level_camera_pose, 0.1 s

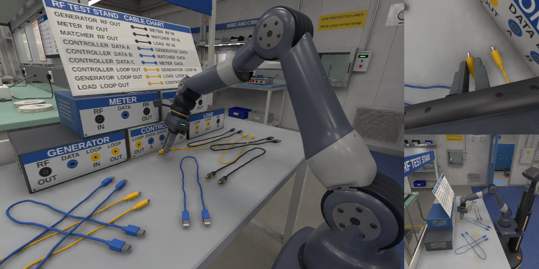R -123 276 643, -37 91 -19, -43 1 90, 12. Base. Camera 319, 1 33 94, 100 -2 0
R469569411463591481457501590012 B500500500

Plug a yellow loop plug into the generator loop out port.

R466562407460591489474500597000
